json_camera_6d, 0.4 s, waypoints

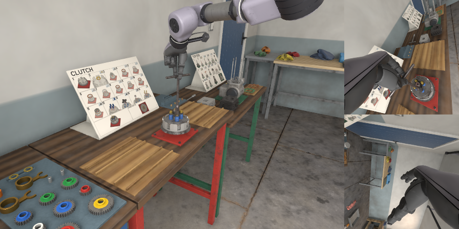R 501 -648 1458, 89 43 17, 10 -54 83, 96, tips 15 -12 123, 26 105 124, 5 106 125, -16 106 122, -40 102 103. L 26 -149 904, -1 92 40, 17 40 -90, 1, tips 18 -39 124, 21 -57 127, 5 -53 124, -12 -43 56, -28 -40 51. Base. Camera 492, 2 -92 -40
{"right": {"position": [0.501, -0.648, 1.458], "rotation": [-0.452, 0.721, 0.525, 0.099, -0.544, 0.833], "gripper": 0.096, "thumb": [0.015, -0.012, 0.123], "index": [0.026, 0.105, 0.124], "middle": [0.005, 0.106, 0.125], "ring": [-0.016, 0.106, 0.122], "little": [-0.040, 0.102, 0.103]}, "left": {"position": [0.026, -0.149, 0.904], "rotation": [0.985, -0.056, 0.165, 0.173, 0.396, -0.902], "gripper": 0.001, "thumb": [0.018, -0.039, 0.124], "index": [0.021, -0.057, 0.127], "middle": [0.005, -0.053, 0.124], "ring": [-0.012, -0.043, 0.056], "little": [-0.028, -0.040, 0.051]}, "base": [0.000, 0.000, 0.000]}

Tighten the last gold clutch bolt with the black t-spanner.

{"right": {"position": [0.501, -0.649, 1.458], "rotation": [-0.454, 0.729, 0.512, 0.093, -0.533, 0.841], "gripper": 0.096, "thumb": [0.015, -0.012, 0.123], "index": [0.026, 0.105, 0.124], "middle": [0.005, 0.106, 0.125], "ring": [-0.016, 0.106, 0.122], "little": [-0.040, 0.102, 0.103]}, "left": {"position": [0.025, -0.151, 0.905], "rotation": [0.998, -0.013, 0.066, 0.065, 0.406, -0.912], "gripper": 0.000, "thumb": [0.015, -0.068, 0.110], "index": [0.019, -0.034, 0.116], "middle": [0.005, -0.043, 0.118], "ring": [-0.012, -0.042, 0.056], "little": [-0.027, -0.040, 0.051]}, "base": [0.000, 0.000, 0.000]}
